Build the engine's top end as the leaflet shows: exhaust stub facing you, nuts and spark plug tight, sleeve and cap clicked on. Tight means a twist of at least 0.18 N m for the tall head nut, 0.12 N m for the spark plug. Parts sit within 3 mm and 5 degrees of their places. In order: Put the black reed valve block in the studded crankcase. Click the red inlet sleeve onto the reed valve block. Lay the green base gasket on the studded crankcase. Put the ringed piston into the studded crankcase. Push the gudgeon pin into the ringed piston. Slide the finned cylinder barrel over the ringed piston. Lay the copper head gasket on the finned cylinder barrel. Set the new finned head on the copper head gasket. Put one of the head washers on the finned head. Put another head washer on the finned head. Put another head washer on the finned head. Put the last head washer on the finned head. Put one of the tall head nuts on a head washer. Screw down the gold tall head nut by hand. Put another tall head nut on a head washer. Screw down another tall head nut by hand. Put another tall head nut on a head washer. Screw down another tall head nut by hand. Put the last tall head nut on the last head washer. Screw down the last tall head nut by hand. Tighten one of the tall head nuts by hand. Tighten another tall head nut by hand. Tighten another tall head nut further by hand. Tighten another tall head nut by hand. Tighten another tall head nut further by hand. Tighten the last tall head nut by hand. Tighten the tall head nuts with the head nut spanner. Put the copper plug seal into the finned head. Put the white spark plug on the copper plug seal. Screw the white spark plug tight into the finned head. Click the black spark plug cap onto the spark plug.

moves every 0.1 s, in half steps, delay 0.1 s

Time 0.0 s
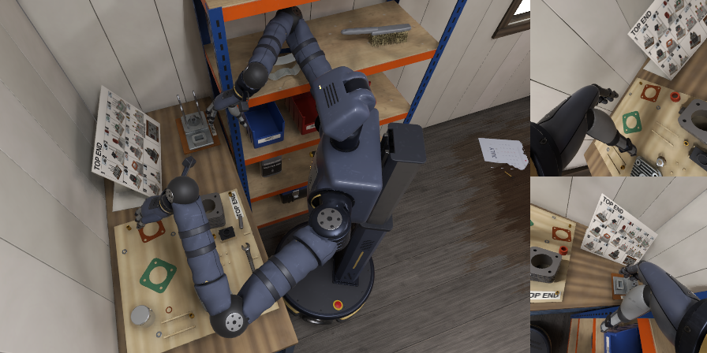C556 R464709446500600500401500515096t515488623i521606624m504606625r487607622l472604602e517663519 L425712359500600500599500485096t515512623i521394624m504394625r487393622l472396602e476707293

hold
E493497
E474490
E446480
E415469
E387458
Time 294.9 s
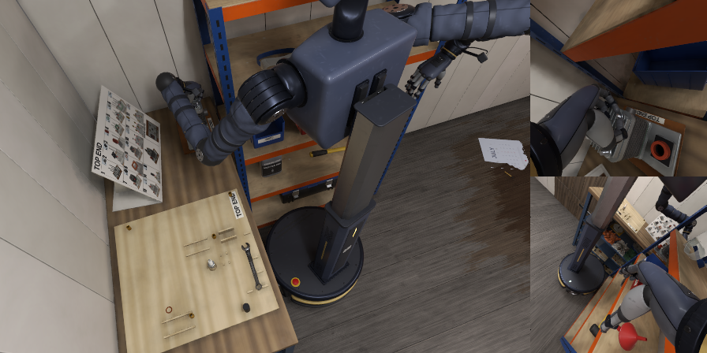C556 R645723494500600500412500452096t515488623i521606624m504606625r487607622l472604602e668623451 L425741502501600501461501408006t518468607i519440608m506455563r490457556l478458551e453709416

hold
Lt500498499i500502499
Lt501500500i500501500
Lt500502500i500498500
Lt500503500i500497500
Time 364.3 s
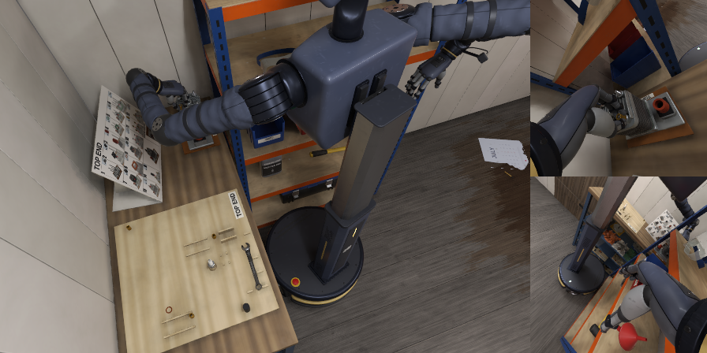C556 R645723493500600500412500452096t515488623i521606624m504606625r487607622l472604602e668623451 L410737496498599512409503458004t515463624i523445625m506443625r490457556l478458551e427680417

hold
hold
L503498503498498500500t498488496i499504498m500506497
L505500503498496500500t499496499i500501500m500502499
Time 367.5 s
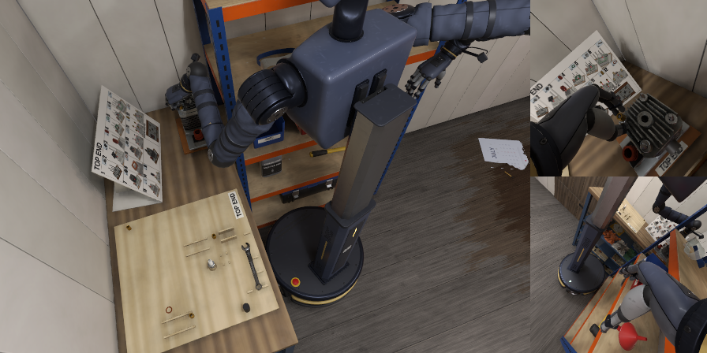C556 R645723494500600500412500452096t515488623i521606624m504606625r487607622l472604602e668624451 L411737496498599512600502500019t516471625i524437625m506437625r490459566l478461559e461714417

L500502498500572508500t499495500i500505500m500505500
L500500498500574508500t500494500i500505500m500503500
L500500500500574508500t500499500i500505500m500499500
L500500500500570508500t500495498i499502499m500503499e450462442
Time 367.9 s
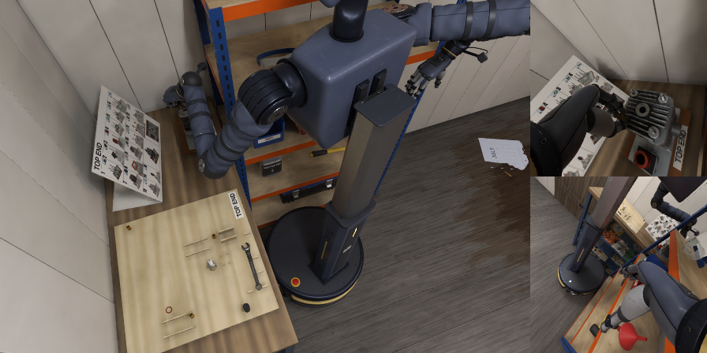C556 R645723494500600500412500452096t515488623i521606624m504606625r487607622l472604602e668624451 L410737496498599512588507453008t515465625i524443626m506442626r490459566l478461559e455711403

L500500500499544506500t500488496i499503498m500507497r500500498l501500498
Lt501482493i499505497m500510495r500500497
Lt500482493i499507497r500500497l501500497
Lt499488496i499503499m499507497r500500497
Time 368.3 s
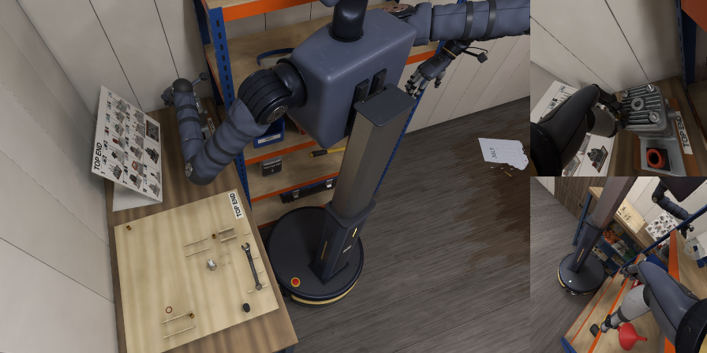C556 R645723494500600500412500452096t515488623i521606624m504606625r487607622l472604602e668623451 L411737496497599512568510427005t516464624i524445625m506442625r490459564l479461558e448706396

Lr500500497l500500498
Lr500500497l500500498
L498498498r500500497l500500498
hold
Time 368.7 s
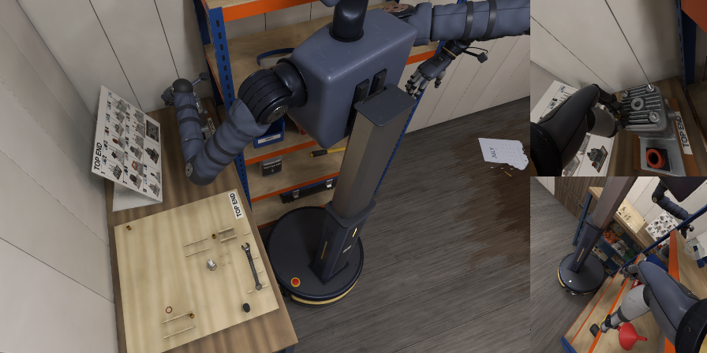C556 R645723494500600500412500452096t515488623i521606624m504606625r487607622l472604602e668623451 L411737496498599512568510427005t516463624i523444625m506442625r490459560l479460555e448706395

Lr500499497l500499498
Lt499487495i499504498
Lt499485494i499505498m500508496l500499498
Lt499483494i499506498m500509496r499499499
L498498498500524502500t499484494l500499499
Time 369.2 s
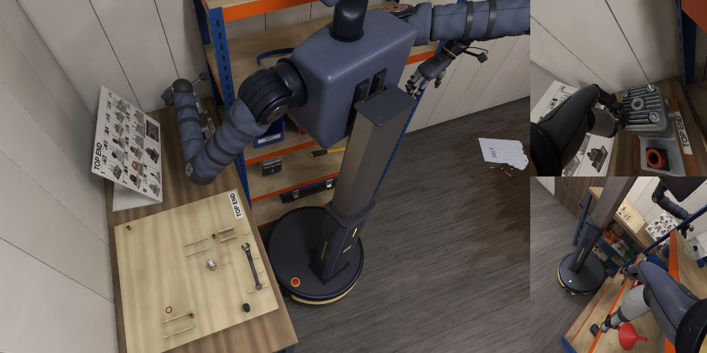C556 R645723494500600500412500452096t515488623i521606624m504606625r487607622l472604602e668623451 L411737496498599512568510427005t516463624i523444625m506442625r490459557l478459552e448706395

L498498500497566507500r500498499
L496498499498576509500
L496498499501544504500
hold
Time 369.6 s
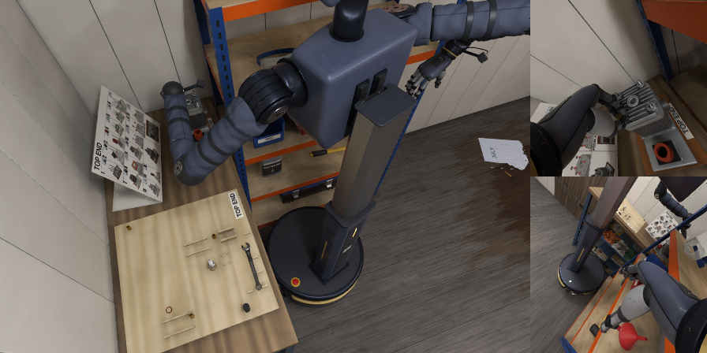C556 R646723494500600500412500452096t515488623i521606624m504606625r487607622l472604602e668623451 L411737496498599511537511408004t517463624i524445625m506443625r490457556l478458551e440699391

Lt495484494
hold
hold
hold
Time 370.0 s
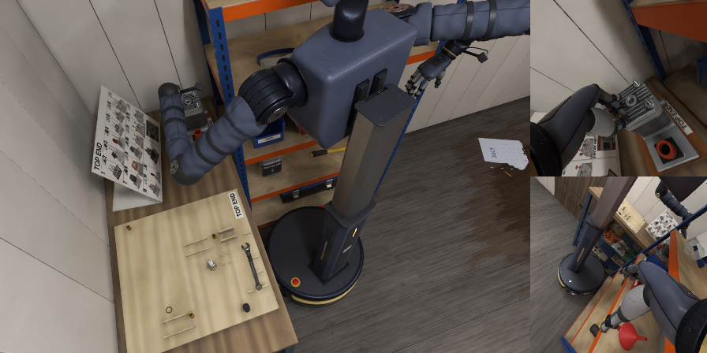C556 R646723494500600500412500452096t515488623i521606624m504606625r487607622l472604602e668623451 L411737496498599512532512406004t518463624i524444625m506443625r490457556l478458551e439698391

hold
hold
L498498500499534504500t494484494
L498498500500560508500
L496498501501544506500
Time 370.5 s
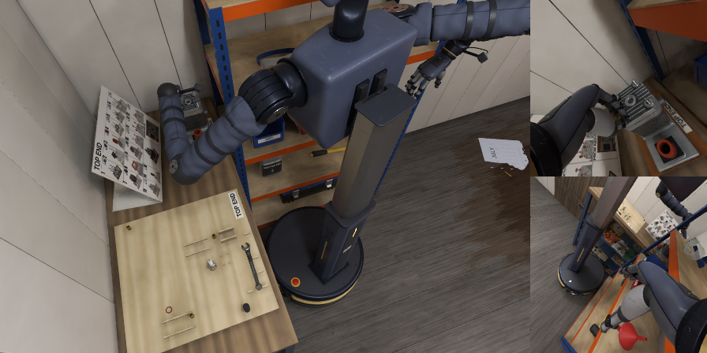C556 R646723494500600500412500452096t515488623i521606624m504606625r487607622l472604602e668623451 L411737496498599511523511403004t517463624i524445625m506443625r490457556l478458551e438696390

hold
hold
Lt493484494i499505498
L496498501500506502500
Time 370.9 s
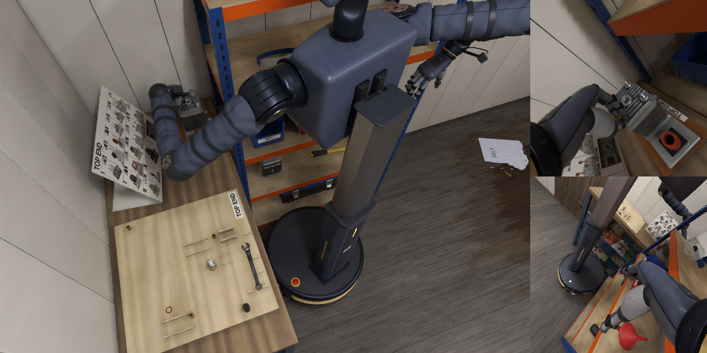C556 R645723494500600500412500452096t515488623i521606624m504606625r487607622l472604602e668623451 L411737496498599512504512401004t517463624i524445625m506443625r490457556l478458551e435693391

L496498501499534504500
L496498501499558506500
L497498503501544506500
hold
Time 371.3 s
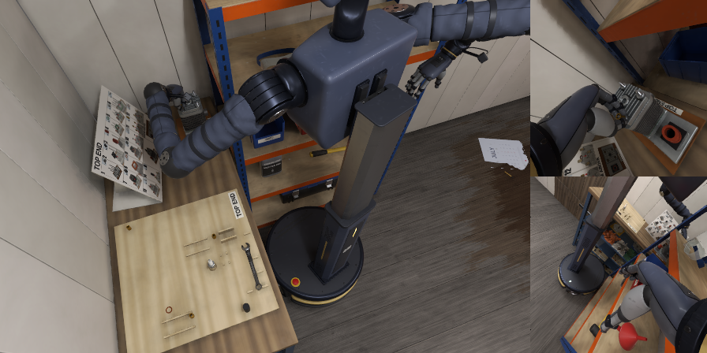C556 R646723494500600500412500452096t515488623i521606624m504606625r487607622l472604602e668623451 L411737495498599512481511402003t517462624i524445625m506443626r490457556l478458551e433691394

L498496502500504500500
hold
L497498505t492486494i499504499m500510495
hold
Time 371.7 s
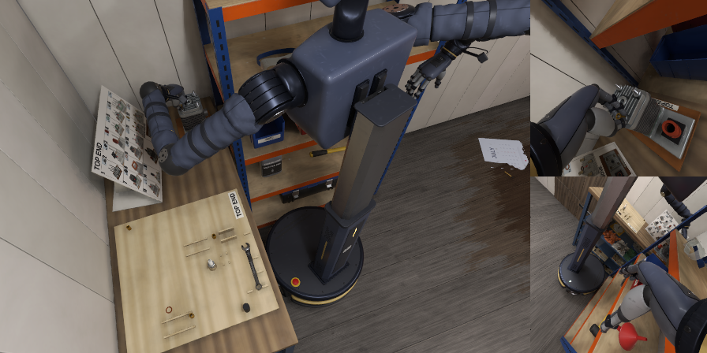C556 R645723494500600500412500452096t515488623i521606624m504606625r487607622l472604602e668623451 L411737495498599512474511404003t517462624i524445625m506442626r490457556l478458551e432690395

L498498502502506502500
L497498503501532504500
L497498503499556506500
L497498505499544506500
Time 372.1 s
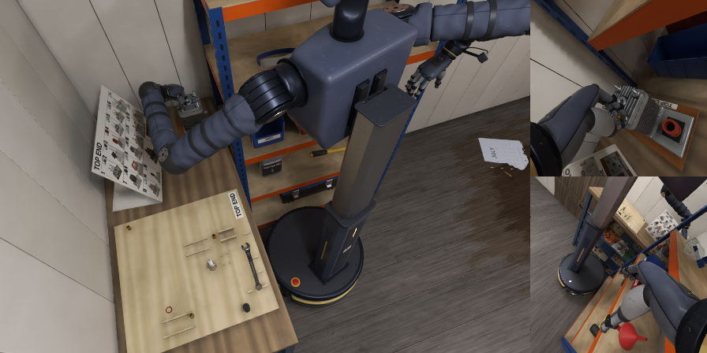C556 R646723493500600500412500452096t515488623i521606624m504606625r487607622l472604602e668623451 L411737495498599512464511407004t516462624i524446625m506442626r490457556l478458551e432690397

L499498504500518502500
hold
hold
L501498504t503488496
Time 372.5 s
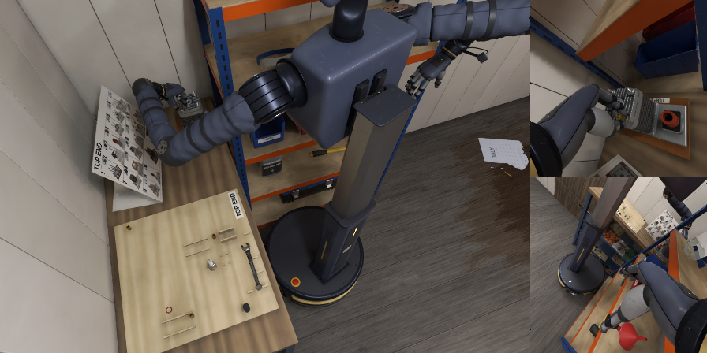C556 R645723494500600500412500452096t515488623i521606624m504606625r487607622l472604602e668623451 L410737495498599512447510416003t509462623i524445625m506443626r490457556l478458551e431689401

Lt506487496m499510495
Lt507486496i499505498
hold
Lt507485496
hold
Lt508485495i498505498m500510495
hold
Lt509485495i497506498
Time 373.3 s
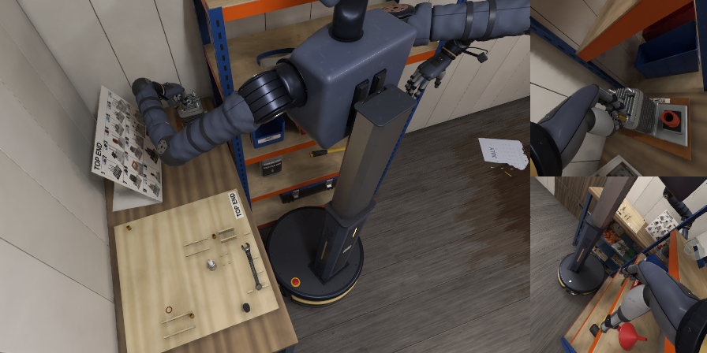C556 R645723494500600500412500452096t515488623i521606624m504606625r487607622l472604602e668623451 L410737496498599512447510416002t509461624i525445625m506444625r490457556l478458551e431689402

Lt504492498i499503499m499505498
Lt499500500i500501500m499500500
Lt499501500i500500499m500498500
Lt500502500i500498500m500497500
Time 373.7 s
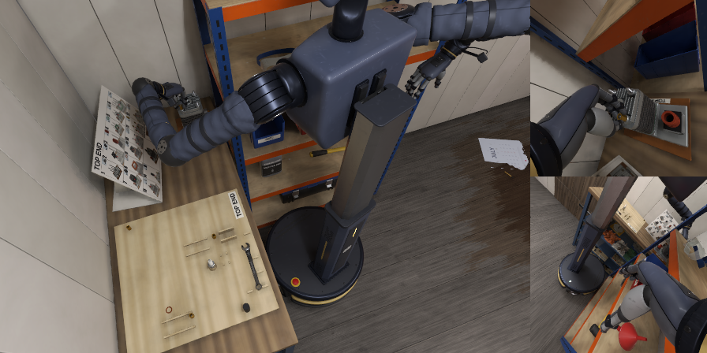C556 R645723494500600500412500452096t515488623i521606624m504606625r487607622l472604602e668623451 L410736496498599512447510416005t509463624i525444626m506443626r490457556l478458551e431689402

Lt501503500i500496500m500496500
Lt502507500i500492500m500492500r500501502l500501501
Lt505512500i500489500m500490500r500504503l501503503
Lt505509500i499491500r500501505l501502505
